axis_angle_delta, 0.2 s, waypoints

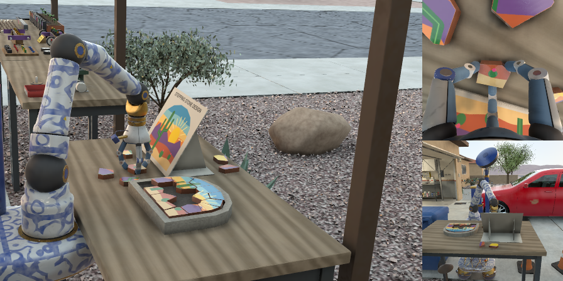R 391 257 18, 0 0 -100, 12 99 0, 51, tips 0 -33 146, 29 17 146, -29 16 146. Base. Camera -183 -1535 709, 41 86 -30, 91 -41 6

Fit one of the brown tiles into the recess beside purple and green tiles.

position: 0.0 0.0 0.1; gripper: 3.5; thumb: 0.0 1.8 -0.6; index: -2.3 -1.3 -1.0; middle: 2.2 -1.2 -1.0
base: 0.0 0.0 0.0
